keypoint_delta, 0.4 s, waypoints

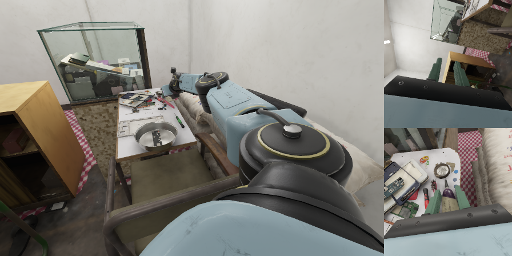R -136 371 854, -44 62 65, 83 0 55, 35. L -361 266 128, -28 1 96, -1 100 -1, 30. Camera 1106, 0 57 82, 100 0 0

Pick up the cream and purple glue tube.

R501499500529500519471500481 L500500500500500500500500500
